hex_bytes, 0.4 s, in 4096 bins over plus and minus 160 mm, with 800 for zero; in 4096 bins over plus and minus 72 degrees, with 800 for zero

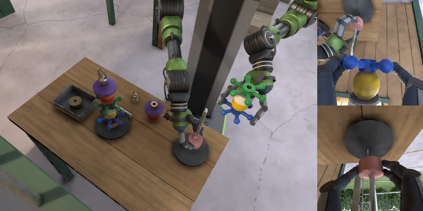R 174 787 413, 50 82 -28, 50 0 87, 49, tips 0 -32 145, 12 33 146, -12 34 146. L 288 611 430, -54 56 -63, 76 0 -65, 100, tips 0 58 146, 12 -60 147, -12 -58 147. Base. Camera 880, 4 81 58, 100 -5 0

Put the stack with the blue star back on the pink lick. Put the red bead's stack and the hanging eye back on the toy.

8C580C91C800800800BA380080080080080080080080080080080280580080080052B80080080080080E8048007F47FE800800800
